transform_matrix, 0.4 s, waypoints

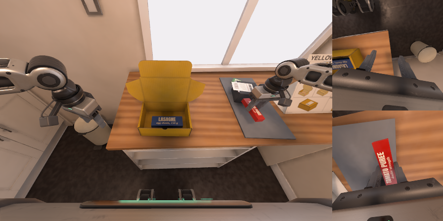R 453 -419 894, 0 0 -100, -9 100 0, 33. L 340 270 952, 0 0 -100, 34 94 0, 60. Base. Head 0 52. Camera 115 0 1308, 62 0 -79, 0 -100 0
right matrix: -0.996 -0.091 0.000 0.453 -0.091 0.996 -0.002 -0.419 0.000 -0.002 -1.000 0.894; gripper: 0.033
left matrix: -0.940 0.341 -0.003 0.340 0.341 0.940 0.001 0.270 0.003 0.000 -1.000 0.952; gripper: 0.060
base: 0.000 0.000 0.000
head: -0.001 0.907

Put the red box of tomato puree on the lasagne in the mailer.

right matrix: -0.939 -0.344 -0.003 0.436 -0.344 0.939 -0.003 -0.358 0.004 -0.002 -1.000 0.937; gripper: 0.031
left matrix: -0.940 0.341 -0.003 0.340 0.341 0.940 0.001 0.270 0.003 0.000 -1.000 0.951
